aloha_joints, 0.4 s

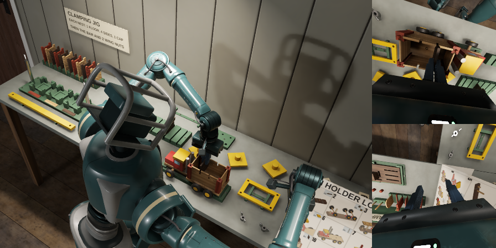R joints 118 76 -94 104 -77 110 -106, 389 -401 1043, 1 0 -100, 69 72 1, 56. L joints 118 13 -108 107 -66 72 -69, 362 -5 945, 0 0 -100, -43 90 0, 4. Torso joints 323. Base. Camera -234 -693 1983, 43 59 -68, 83 -55 4
[2.057, 0.232, -1.889, 1.871, -1.153, 1.264, -1.204, 0.04, 2.060, 1.322, -1.646, 1.811, -1.352, 1.918, -1.852, 0.51, 0.323, 0.000, 0.000, 0.000]

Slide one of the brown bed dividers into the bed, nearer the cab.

[2.024, 0.224, -1.918, 1.882, -1.198, 1.227, -1.185, 0.00, 2.060, 1.323, -1.646, 1.812, -1.352, 1.918, -1.852, 0.51, 0.323, 0.000, 0.000, 0.000]
